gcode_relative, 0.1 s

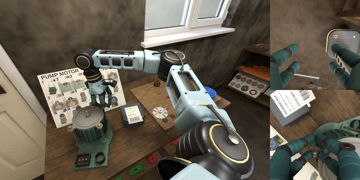R 473 -277 188, -15 -8 -99, -45 89 0, 0, tips 18 -7 130, 19 7 131, -19 12 131, -19 -13 131. L 303 400 241, 0 0 -100, 0 -100 0, 56, tips 19 36 131, 19 -36 131, -19 -37 131, -19 36 131. Base. Head -49 37. Camera 109 -65 576, 52 -60 -61, -76 -65 0

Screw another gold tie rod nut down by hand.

T1 G91 G1 X0.8 Y4.0 Z0.0 A0.0 B-0.1 C-12.6 S0.0
T2 G91 G1 X0.0 Y0.0 Z0.0 A0.0 B0.0 C0.0 S56.2
